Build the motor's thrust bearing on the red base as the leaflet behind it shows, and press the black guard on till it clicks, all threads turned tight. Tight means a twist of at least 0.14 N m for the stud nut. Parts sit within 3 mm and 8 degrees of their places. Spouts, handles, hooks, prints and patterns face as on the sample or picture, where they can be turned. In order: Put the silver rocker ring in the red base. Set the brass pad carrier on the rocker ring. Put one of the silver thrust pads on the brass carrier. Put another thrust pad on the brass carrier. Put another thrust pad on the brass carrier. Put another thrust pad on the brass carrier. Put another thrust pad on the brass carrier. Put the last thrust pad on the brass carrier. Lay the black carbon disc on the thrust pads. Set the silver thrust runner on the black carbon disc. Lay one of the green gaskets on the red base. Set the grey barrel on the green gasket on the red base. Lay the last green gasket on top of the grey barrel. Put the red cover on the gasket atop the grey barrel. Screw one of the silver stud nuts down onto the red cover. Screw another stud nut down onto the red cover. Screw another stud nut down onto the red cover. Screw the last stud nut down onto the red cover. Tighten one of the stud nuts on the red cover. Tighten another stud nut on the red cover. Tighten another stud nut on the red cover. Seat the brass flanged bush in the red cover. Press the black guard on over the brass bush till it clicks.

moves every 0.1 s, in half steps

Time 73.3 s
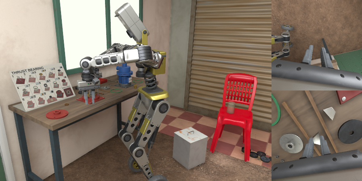C517 R412632709500600500421500438020e457554760 L439600520500600500409500459024e510534521

R495414453503494497500
R493418439503492497500
R494424430502492496500
R493430423502490496500
R491436419503490497500e429488451 Le500500500
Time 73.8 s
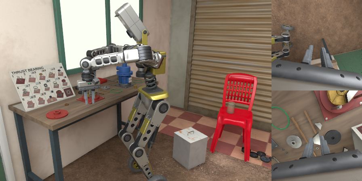C517 R410611692503600503427504432020e445555754 L439600520501600500409500459024e510534521

R492442416503490497500
R492448413503490497500
R492458408502488496500
R491466403503488497500
R491478400504488496500
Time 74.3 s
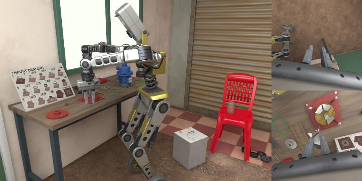C517 R408600667506600507434509425020e426550736 L439600520501600500409500459024e510534521

R491492400504488496500
R492516405503488497500e455498409
R493538418501490499500e467502419
R496552447501494499500e481514449
R497554476
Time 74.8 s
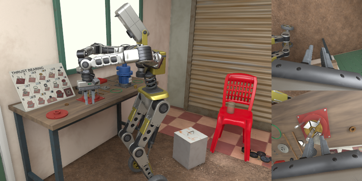C517 R406607647508599510441513420020e415551713 L439600520501600500409501459024e510534521

R497534494
R500512500
hold
hold
R500504503500498500500
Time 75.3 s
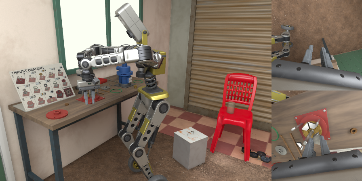C517 R406610647507599510441512420020e415553712 L439600520500600500409500459024e510534521

R501512504
R503516506500498500500
R501518504
R500526503
R500534500
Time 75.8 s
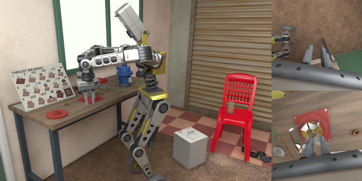C517 R406616648507599510442513420020e415555713 L439600520500600500409500459024e510534521

R500546500
R500554500
R500546500
R500532500
R500522500
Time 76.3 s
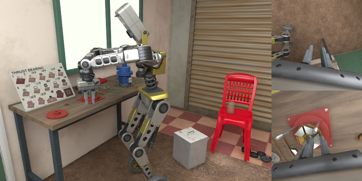C517 R406627648507599510442513420020e415560712 L439600520501600500409500459024e510534521

R500516500
R500508500
hold
hold
R500500500
R500500500500500500510
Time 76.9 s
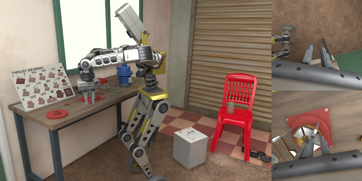C517 R406629648507599510442512420020e415561712 L439600520501600500409500459024e510534521

R500500500500500500504
hold
hold
hold
hold
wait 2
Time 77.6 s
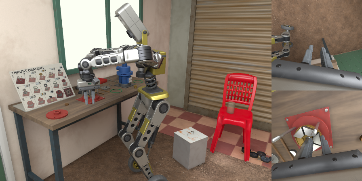C517 R406629648507599510442512420024e415561712 L439600520501600500409500459024e510534521

R500470500
R500440500
R500422500
R501420501
R501416507500498500500
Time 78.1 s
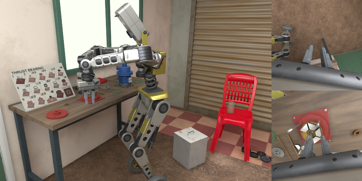C517 R406614648507599510442512419024e415555714 L439600520501600500409501459024e510534521

R502416517497496500500e507460520
R503430543496492498500
R507450567494486500500
R508484584492482500500
R510514591490482498500
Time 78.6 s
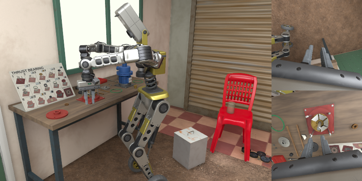C517 R407599661506600506450508414024e421549728 L439600520501600500409501459024e510534521

R508538592490482498500
R508550587492482500500
R509564578493484498500
R508574568494486497500
R506584554496490498500
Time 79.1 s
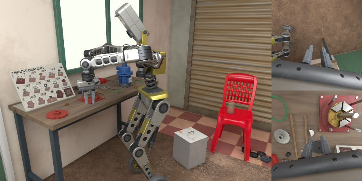C517 R410613683508600499464501407024e437555748 L439600520500600500409501459024e510534521

R504588540497492500500
R502578526497494500500
R501560516
R501532507
hold
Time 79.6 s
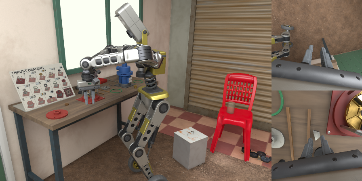C517 R410631690508600497468500405024e441558751 L439600520501600500409500459024e510534521

R500500500
hold
R499502499500500500504
R500514497
R501528499
R501534499
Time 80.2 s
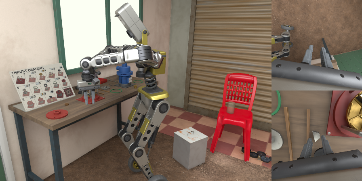C517 R410634689508600497468500405028e441559751 L439600520500600500409500459024e510534521

R501534499
R501528499
R500520500
R499512501
R500504500
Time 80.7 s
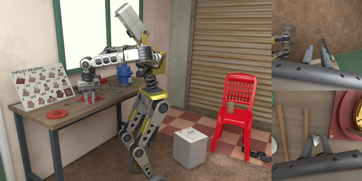C517 R410640689508600497468500405028e439560750 L439600520501600500409500459024e510534521

hold
hold
R500500500500500500481
hold
R500500500
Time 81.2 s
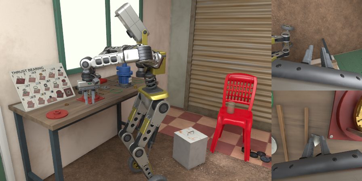C517 R411640689508600497468500405020e439560750 L439600520501600500409500459024e510534521

hold
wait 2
R500468500
R500434500
R499406496500498500500
R499396490500494500500
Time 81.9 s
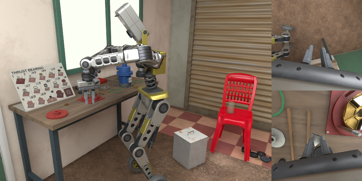C517 R410625688508600497469499405020e441558751 L439600520501600500409500459024e510534521

R497392481500486500500e494476497 Le500500500
R496398469497476500500e481478488
R494416449494460500500e465484470
R491440430492448500500e451486455
R489478419490440498500
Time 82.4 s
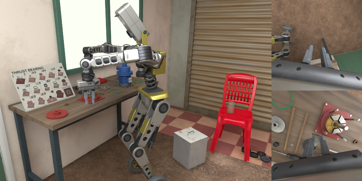C517 R409604676509599495502495400020e435553746 L439600520501600500409500459024e510534521

R490512417490438498500
R492532429490446498500
R494534446492458500500
R497524470494476500500
hold
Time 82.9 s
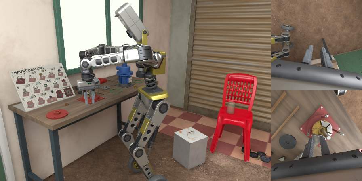C517 R407610662513599493538488408020e425555734 L439600520501600500409500459024e510534521

R500500500500500500500
hold
R500500500
R500506497
R502512496500498500500
R500516497
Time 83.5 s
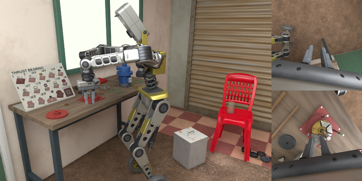C517 R407611661513599493539488409020e424555733 L439600520501600500409500459024e510534521

R500518497
R500528500
R500536500
R500546500
R500552500
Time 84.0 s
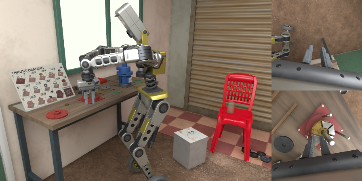C517 R407620661513599493539488409020e424558733 L439600520501600500409500459024e510534521

R500542500
R500528500
R500520500
R500516500
R500510500
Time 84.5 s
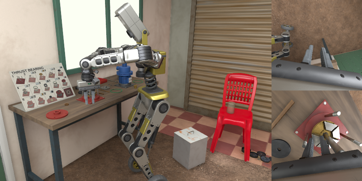C517 R407628661513599493539488409020e424561732 L439600520501600500409500459024e510534521

hold
hold
hold
R500500500500500500510
R500500500500500500504
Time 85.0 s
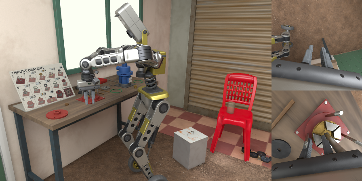C517 R407628662513599493539488409029e424561732 L439600521501600500409500459024e510534521

hold
hold
hold
hold
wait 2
R500466500e500484503
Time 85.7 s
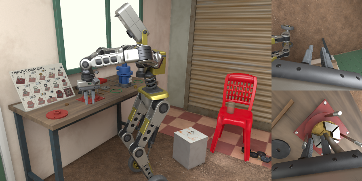C517 R407628661513599493539488409024e424562732 L439600520501600500409501459024e510534521

R500434500e501470507
R500414500
R498410504500502500500
R489410512501510501500
R476416524501522501500
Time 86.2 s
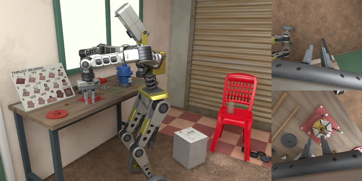C517 R406605663511599492535489407024e425554734 L439600520500600500409500459024e510534521

R457442545503542503500
R442476564504558504500
R432508574506566503500
R428528576506568503500
R430538577507568505500
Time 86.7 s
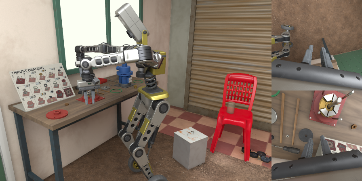C517 R389603680504600492481493402024e430553741 L439600520500600500409500459024e510534521

R430540577507568505500e512504516
R430540577507568502500e505502509
R432542577507568502500e500504500
R434548576508566500500
R437552570508562500500
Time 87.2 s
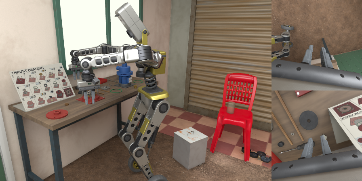C517 R371615701500600498427499432024e431554742 L439600520501600500409500459024e510534521

R452554554506546500500
R470550532503530500500
R486532515501514501500
hold
hold
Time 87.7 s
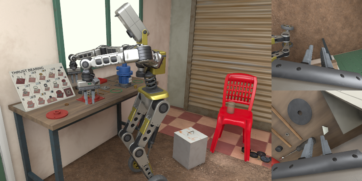C517 R366624707500600500415500447024e429557740 L439600520500600500409500459024e510534521

hold
R499514499500500500540
R499528499500500500540
R500534500500500500540
R500534500500500500540
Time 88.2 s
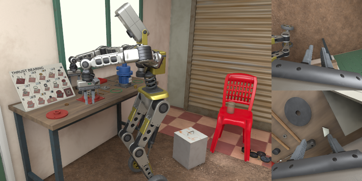C517 R366629707500600500415500447078e429559739 L439600520501600500409500459024e510534521

R500534500500498500540
R499534499500498500513
R500534500500500500500
R500536500
R500530500
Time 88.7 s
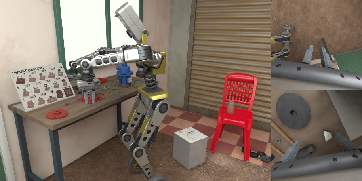C517 R365638707500600500415500447106e428562737 L439600520500600500409500459024e510534521

R500522500
R500510500
hold
hold
R501500501500500500460
R500500503500500500460
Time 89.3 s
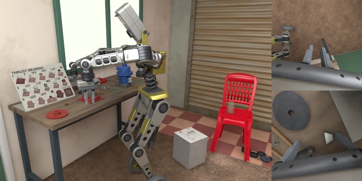C517 R365640707500600500415500447106e428563737 L439600520501600500409500459024e510534521

R499500501500500500460
R500500500500500500460
R500500500500500500460
R501500501500500500476
hold
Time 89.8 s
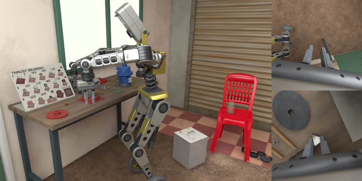C517 R365640707500600500415500447020e428563737 L439600520501600500409500459024e510534521

hold
R510472491500498500500
R521442478500496500500
R536424465499492501500
R549424453497490503500
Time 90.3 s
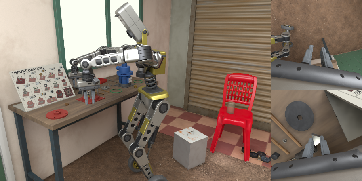C517 R370630703499600500417499444020e430559741 L439600520501600500409501459024e510534521

R558426445497488503500
R561430442497486503500
R564436440497486503500
R570442437496486501500e507480507 Le500502500
R571448433496484501500
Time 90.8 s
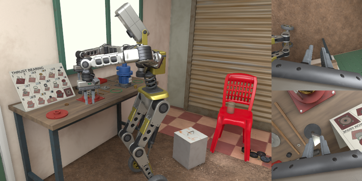C517 R386613688496600497425495434020e434555745 L439600520501600500409501459024e510534521

R573458431497484503500
R576470429496484504500
R577480427494484503500
R579492426496484501500
R576504429496484501500
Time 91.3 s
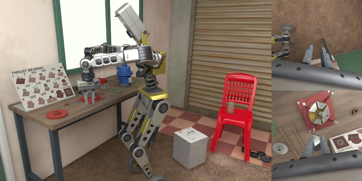C517 R407605669494600493435490424020e431553742 L439600520501600500409500459024e510534521

R559520446496486501500
R537530466
R516524485499496501500
hold
R500502500
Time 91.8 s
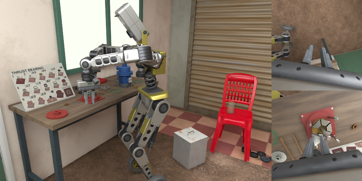C517 R416610661493599490441488420020e428555738 L439600520501600500409501459024e510534521

R500500500
hold
R499506499
R496512498500498500500
R496516498e497496497
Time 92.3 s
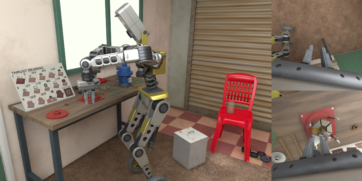C517 R415612661493599490442488420020e427555738 L439600520501600500409500459024e510534521

R496518498500498500500e499498499
R499526499
R500536500
R500546500
R500552500
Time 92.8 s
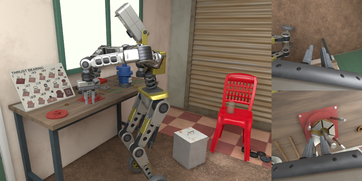C517 R415621660493599490442488419020e427557737 L439600520501600500409500459024e510534521

R500544500
R500530500
R500520500
R501516501
hold
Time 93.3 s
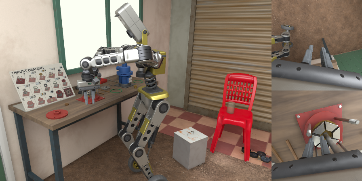C517 R415628660493599490442488419020e427560736 L439600520501600500409500459024e510534521

R500502500
hold
hold
R500502500500500500510
R500502500500500500504
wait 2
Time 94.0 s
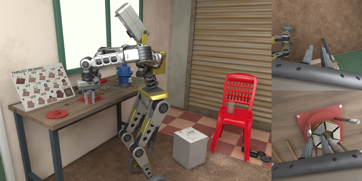C517 R415629661493599490442488419024e427561736 L439600521500600500409500459024e510534521

hold
hold
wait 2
R500468500
R500434500
R499414501
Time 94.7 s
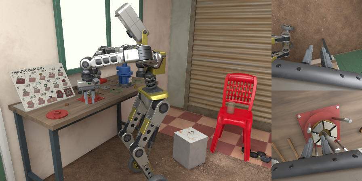C517 R415622660493599490442488419024e427558737 L439600520501600500409500459024e510534521

R496408504501502499500
R491404511501508499500
R482410522501512499500e511466512
R467442541503522497500e517474519
R452480557504532496500
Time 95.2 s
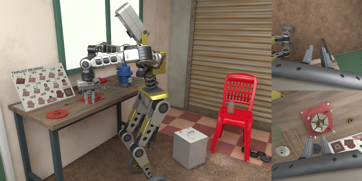C517 R411600665493599492435489425024e430551740 L439600520500600500409500459024e510534521

R446520565505538493500
R444546567506538495500
R444562567504538496500
R444568567504538496500
R444572567503538494500
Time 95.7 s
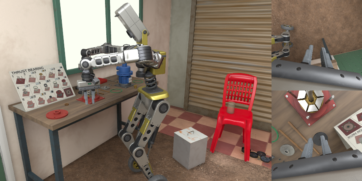C517 R396611683497600498412496452024e435554746 L439600520500600500409500459024e510534521

R446570562503536494500
R455560554503530497500
R467546541503522497500
R482526522501514499500
hold
